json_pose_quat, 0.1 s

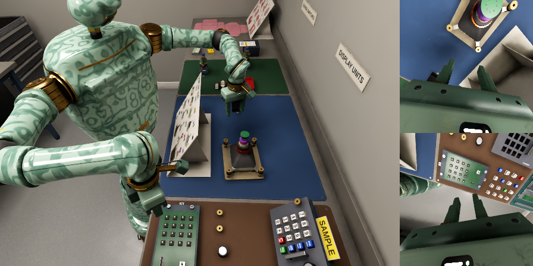R 517 -299 312, 0 0 -100, 88 -47 0, 30. L 464 240 205, 2 0 -100, -56 -83 -1, 55. Base. Camera 787 -448 848, -42 56 -71, 83 56 -5
{"right": {"position": [0.517, -0.299, 0.312], "rotation": [0.000, -0.858, -0.514, 0.000], "gripper": 0.030}, "left": {"position": [0.464, 0.240, 0.205], "rotation": [0.003, -0.957, 0.292, -0.008], "gripper": 0.055}, "base": [0.000, 0.000, 0.000]}

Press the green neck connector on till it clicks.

{"left": {"position": [0.429, 0.272, 0.197], "rotation": [0.002, -0.957, 0.291, -0.004]}}
